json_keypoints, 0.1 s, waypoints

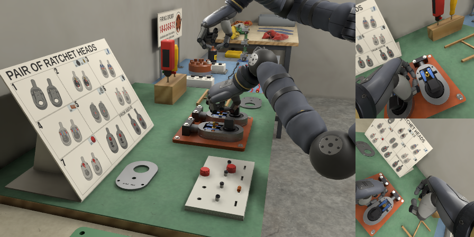R 502 -280 224, 0 0 -100, 100 -1 0, 4, tips 18 33 107, 18 61 108, 6 44 74, -10 40 66, -21 39 60. L 486 -195 54, -8 -33 -94, -93 35 -4, 0, tips 18 -36 106, 19 -55 108, 7 -44 68, -10 -41 60, -21 -40 55. Base. Camera 681 778 422, -6 -93 -37, -100 6 0
{"right": {"points": [501.5, -280.6, 344.0, 489.6, -280.2, 224.0, 513.7, -280.5, 224.0], "thumb": [17.8, 33.2, 106.8], "index": [17.9, 61.1, 108.0], "middle": [6.3, 43.6, 73.9], "ring": [-10.1, 40.5, 65.8], "little": [-21.0, 38.7, 59.9]}, "left": {"points": [495.3, -155.2, 167.4, 476.4, -191.0, 54.0, 495.1, -198.1, 54.9], "thumb": [17.6, -35.9, 106.0], "index": [18.7, -54.7, 107.7], "middle": [6.6, -43.7, 67.7], "ring": [-9.9, -41.2, 60.2], "little": [-21.2, -40.2, 54.6]}, "base": [0.0, 0.0, 0.000]}

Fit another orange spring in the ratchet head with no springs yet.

{"right": {"points": [501.7, -280.0, 343.7, 489.5, -279.1, 223.7, 514.2, -279.5, 223.7], "thumb": [17.8, 33.3, 106.8], "index": [17.8, 60.2, 108.0], "middle": [6.3, 43.8, 74.1], "ring": [-9.9, 40.6, 65.2], "little": [-21.0, 39.2, 59.5]}, "left": {"points": [496.2, -172.7, 151.2, 477.2, -209.1, 38.0, 495.9, -216.2, 38.9], "thumb": [17.7, -39.7, 103.9], "index": [18.9, -51.8, 106.0], "middle": [6.6, -44.2, 66.2], "ring": [-9.9, -42.2, 58.7], "little": [-21.3, -41.2, 52.4]}}
